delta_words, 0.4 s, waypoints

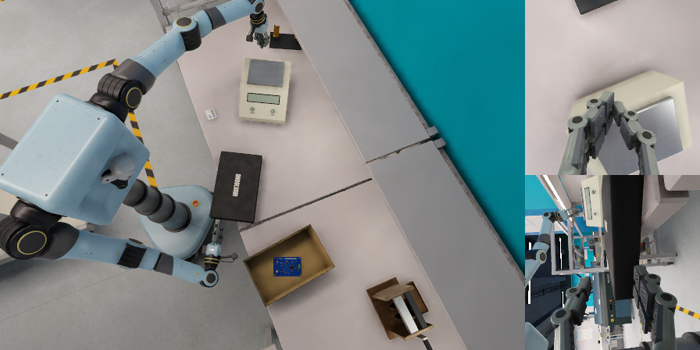R -202 1262 186, 12 11 99, -1 99 -11, 52. L 0 1115 1016, 18 98 -1, 86 -16 -48, 0. Camera 2103, -1 95 31, 100 1 0

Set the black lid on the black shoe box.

R right 6 down 3 away 29 L left 1 down 1
